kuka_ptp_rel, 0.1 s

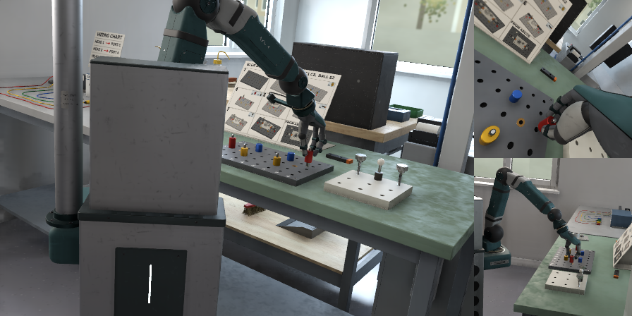R joints 57 5 119 20 0, 340 -405 924, 0 0 -100, 54 -84 0, 14, tips 15 33 124, 22 62 125, 4 62 125. Torso joints 480. Base. Camera -976 -55 1272, 96 -10 -28, -8 -99 9

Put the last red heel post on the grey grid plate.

PTP_REL {A1 -0.01, A2 0.11, A3 0.41, A4 -0.52, A5 0.01}
GRIP(0.3)
